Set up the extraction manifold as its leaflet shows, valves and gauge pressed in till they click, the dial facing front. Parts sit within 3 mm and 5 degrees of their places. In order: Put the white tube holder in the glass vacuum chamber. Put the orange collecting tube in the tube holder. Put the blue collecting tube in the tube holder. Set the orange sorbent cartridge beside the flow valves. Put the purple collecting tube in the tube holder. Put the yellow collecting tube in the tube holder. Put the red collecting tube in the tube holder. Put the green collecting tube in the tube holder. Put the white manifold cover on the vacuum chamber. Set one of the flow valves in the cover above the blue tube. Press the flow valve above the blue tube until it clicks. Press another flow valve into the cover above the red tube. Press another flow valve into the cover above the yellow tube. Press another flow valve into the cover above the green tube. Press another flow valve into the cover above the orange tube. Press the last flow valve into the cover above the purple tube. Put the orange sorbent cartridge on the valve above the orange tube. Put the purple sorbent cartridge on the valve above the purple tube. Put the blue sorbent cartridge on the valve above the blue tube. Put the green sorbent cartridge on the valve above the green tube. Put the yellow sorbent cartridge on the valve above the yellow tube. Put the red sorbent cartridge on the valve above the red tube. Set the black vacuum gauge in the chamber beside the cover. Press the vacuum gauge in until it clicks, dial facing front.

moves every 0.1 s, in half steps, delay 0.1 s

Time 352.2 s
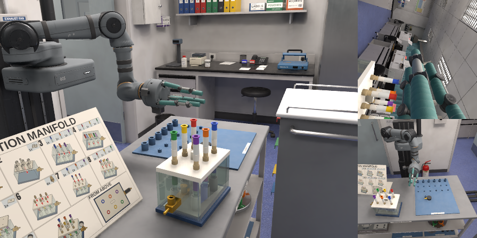C518 R516562498586503449545448573027e442501531

hold
hold
hold
hold
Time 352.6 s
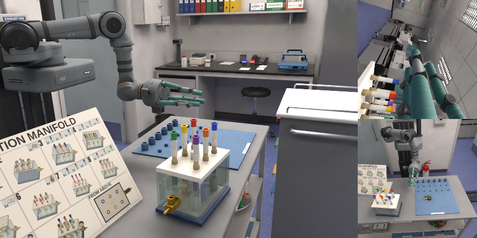C518 R516562498586503449545448573027e442501531

R500506500e500506500
R500520500e500520500
R500536500e500536500
R500548500e500548500
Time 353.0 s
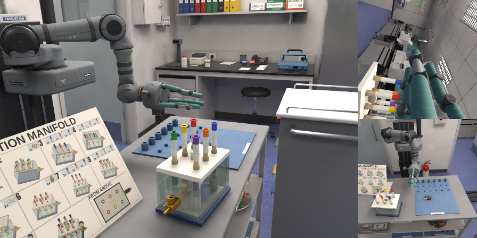C518 R516565498586503449545448573027e442504531

R500554500e502556500
R500558500e502558500
R500552500e502552500
R500546500e500544500
